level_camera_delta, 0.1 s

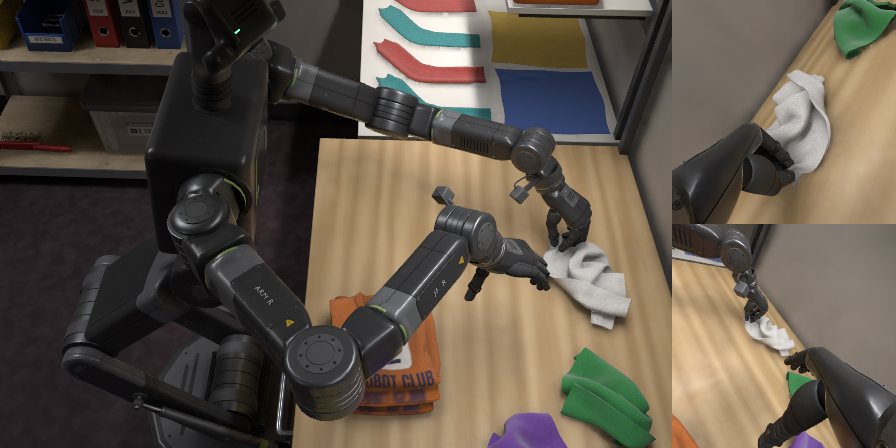R 277 1029 808, 0 100 0, 93 0 38, 96, tips 15 -12 123, 21 106 124, 4 106 125, -13 108 121, -28 104 102. L 459 1192 1044, 0 100 0, -84 0 54, 2, tips 15 -36 125, 21 -52 126, 1 -54 126, -13 -47 122, -28 -49 109. Base. Camera 2009, 0 74 68, 100 0 0

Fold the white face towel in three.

R501500500500500500500t501499499i500500500m500500500r500500500l500501500 L500504501500500501498t507452471i497526486m503514492r500499500l500500500 B500500500
